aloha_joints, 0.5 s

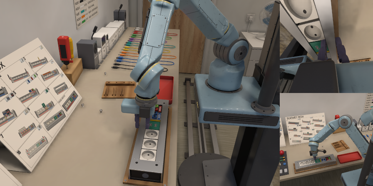R joints -30 44 30 103 -45 50 -24, 386 398 907, 0 -2 -100, 100 -3 0, 22. Torso joints 536. Base. Camera 332 1052 1405, 10 -86 -50, -99 -12 1
[-0.528, 0.762, 0.527, 1.794, -0.780, 0.876, -0.418, 0.30, 0.536, 0.000, 0.000, 0.000]

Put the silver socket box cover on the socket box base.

[-0.528, 0.763, 0.526, 1.799, -0.780, 0.863, -0.411, 0.51, 0.536, 0.000, 0.000, 0.000]
